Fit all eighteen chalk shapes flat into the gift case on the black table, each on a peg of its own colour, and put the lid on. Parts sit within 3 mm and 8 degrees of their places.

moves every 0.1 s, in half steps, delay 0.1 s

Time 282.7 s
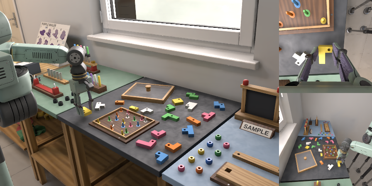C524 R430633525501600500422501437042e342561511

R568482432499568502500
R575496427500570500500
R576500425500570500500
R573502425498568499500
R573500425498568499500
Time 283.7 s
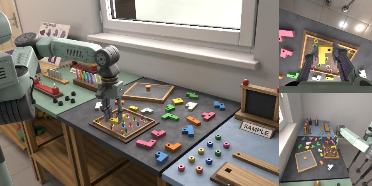C524 R467629490499600500414500550042e386562530

R535514466500532500500
R515516484498516499500
R505514494
R500510500
R500508500
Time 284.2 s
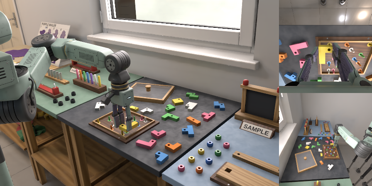C524 R475632483500600500429500571042e399565531

hold
hold
hold
R495500503
R491500505
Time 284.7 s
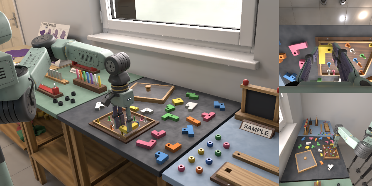C524 R475633482500600500429500570042e399565531

R493502505
R499506502
R500512500
R500516500
R500518500
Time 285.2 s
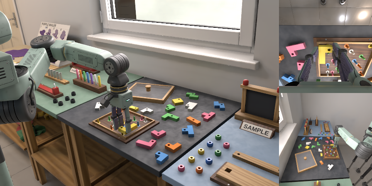C524 R474635483500600500429500570042e397566531

R500518500
R500512500
R500506500
hold
hold
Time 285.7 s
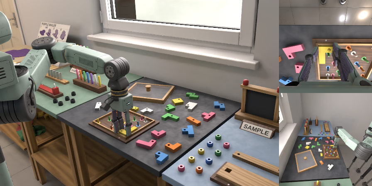C524 R474638483500600500429500570042e398568531

hold
R500500500500500500510
R500500500502500501506
hold
hold
R500492503
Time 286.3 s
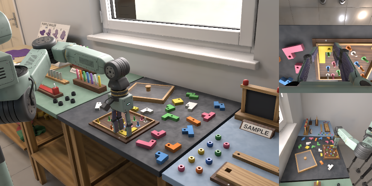C524 R474638483500600500429499570048e398567531

R502476507
R506468528498498499500
R512472558
R516482585500496500500
R517492596
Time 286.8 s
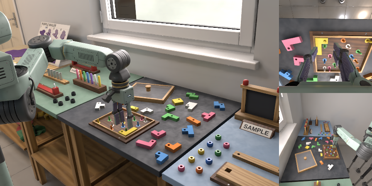C524 R475632491500600500428500570048e395566531

R518498599500496500500
R519500600500496500500
R520500603501496498500
R518502602503496500500
R516502601503496500500
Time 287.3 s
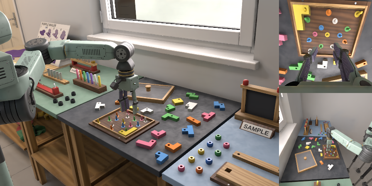C524 R480631520500600499425500567048e390569532

R519504595502496501500
R517508578
R513512557501498498500
R506516533501498498500
R503516513
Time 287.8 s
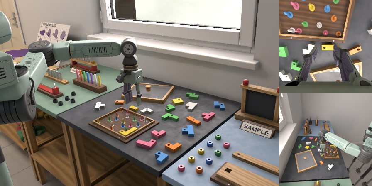C524 R483634538500600499424500565048e393572532

R502514501
R500510500
R500506500
hold
hold
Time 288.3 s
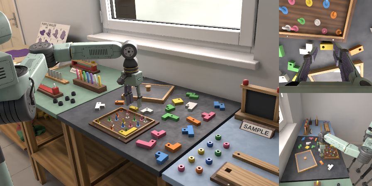C524 R483636538500600500424500565048e393573532

hold
R494504501
R490510502
R492516501
R497518500
R500514500
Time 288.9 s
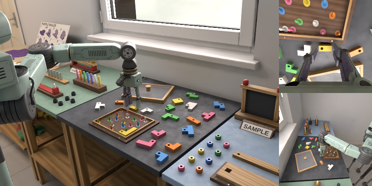C524 R482638538500600500424500565048e392574532

R502508501500500500490
hold
hold
hold
hold
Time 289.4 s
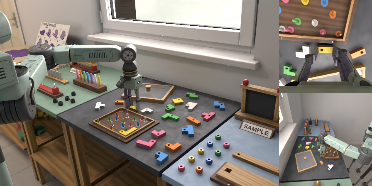C524 R482640539500600500424500565043e392575533

R500500500500500500494
R500496500
R500482500
R498464499500492500500
R495454496500462500500
